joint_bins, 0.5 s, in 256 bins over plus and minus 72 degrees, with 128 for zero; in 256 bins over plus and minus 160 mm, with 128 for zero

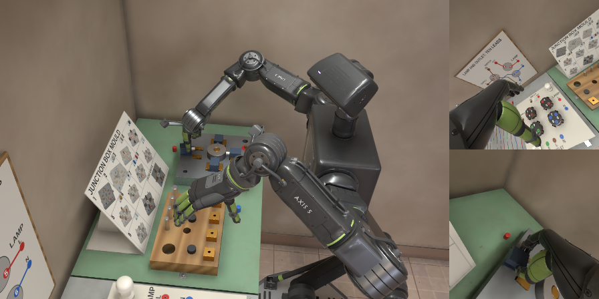R joints 102 40 -124 94 -110 88 -44, 521 -315 82, 2 2 -100, 20 -98 -1, 28, tips 14 25 124, 23 68 125, 7 68 125, -10 43 56, -22 42 51. L joints 12 114 31 103 112 -89 24, 352 390 471, 0 0 -100, -100 0 0, 96, tips 15 12 123, 21 -106 124, 4 -106 125, -13 -107 122, -28 -104 102. Torso joints 422. Base. Camera 278 1019 1173, 6 -77 -63, -99 -10 3

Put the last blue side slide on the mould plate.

127 129 128 129 127 126 131 35 128 128 128 128 128 128 128 128 128 128 128 128 128 128 128 128 128 128 128 128 128 128 255 128 128 128 128 128 128 128 128 128 128 128 128 128 128 128 128 128 128 128
